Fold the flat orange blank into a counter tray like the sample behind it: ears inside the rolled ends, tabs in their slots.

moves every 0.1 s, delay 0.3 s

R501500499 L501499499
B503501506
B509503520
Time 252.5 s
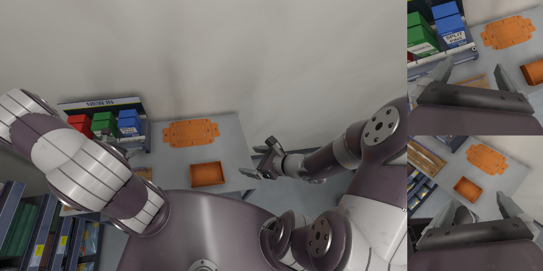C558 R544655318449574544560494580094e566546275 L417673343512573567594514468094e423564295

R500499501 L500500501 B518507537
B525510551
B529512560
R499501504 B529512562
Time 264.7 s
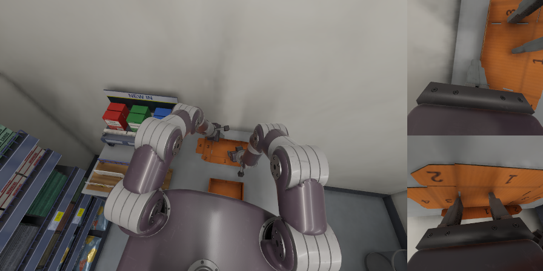C558 R546732365490580560401500484060e552617319 L529723386550582527486538409000e487617336

L500503498
L501498505
L502494511
L503494514
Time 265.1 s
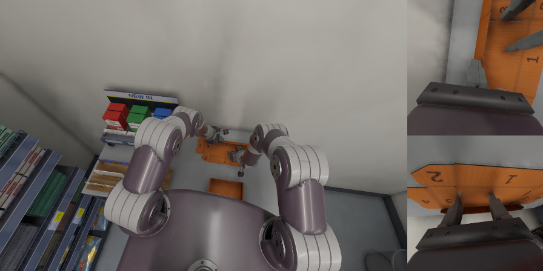C558 R546732365490580560401500484060e552617319 L528726383550583526485538409000e487619335

L503494516
L503487516
R501509497 L503480511499500500500
R501505497 L500480494494500500500
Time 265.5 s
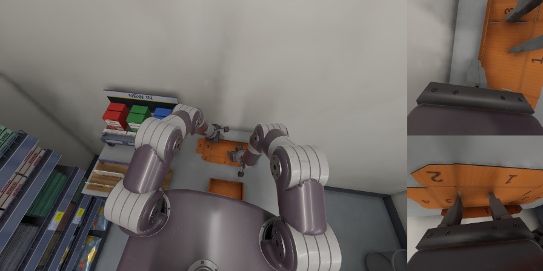C558 R546732365490580560401500484060e552617319 L529724387550583526485538409000e487618337

R501499498 L497484477489500500500
R501495504 L495491466485500501500
R501491512 L494496460482501501500
R500493517500501500500 L493499457481501501500
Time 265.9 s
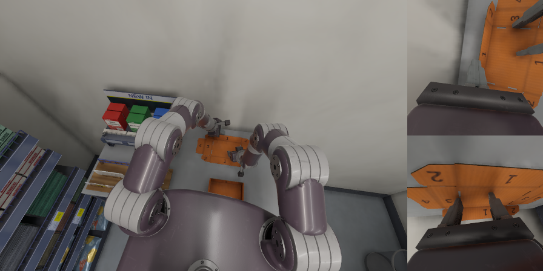C558 R546732365490580559401500484060e552617319 L529716388550584521485532406000e487609340

R499497520 L492500458483500501500
R499503519 L493502460486500501500
R500507517 L494504461488501500500
R500508509500501500500 L494505461492501500500
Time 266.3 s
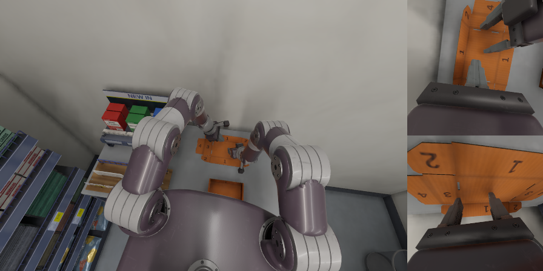C558 R546729370491581558401499485060e552616320 L526715371549587499485508401000e487603340

R500506501 L494507463495500500500
R499507496 L494512465
R499509495 L495517470
R499510494 L497521481
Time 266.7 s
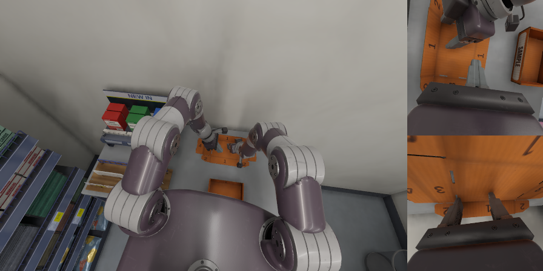C558 R546732376492581559401500486060e552619320 L524717355548587487485493401000e487602339

L498521490
L499513496
hold
hold
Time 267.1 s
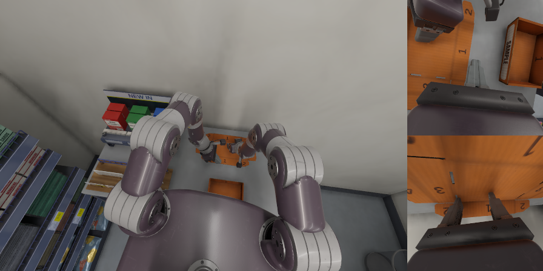C558 R546732377492580560401500486060e552620321 L522725345548586485485492402000e488609338

L500500500
L500501501
L500506503
L499510504
